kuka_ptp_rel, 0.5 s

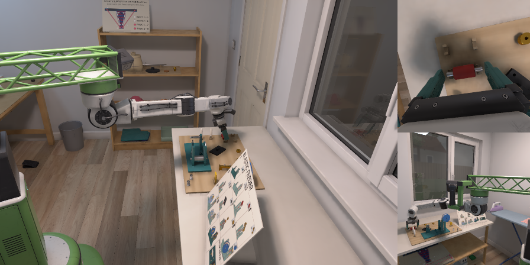R joints 10 87 -110 35 -91 64 54, 1050 89 850, 31 -14 -94, -42 -91 0, 94. Torso joints 378. Base. Camera 109 -1098 1659, 47 74 -47, 85 -52 3

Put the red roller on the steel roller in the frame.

PTP_REL {A1 -0.93, A2 -1.62, A3 -0.04, A4 -2.43, A5 -0.05, A6 -1.04, A7 -1.09}
GRIP(79.0)
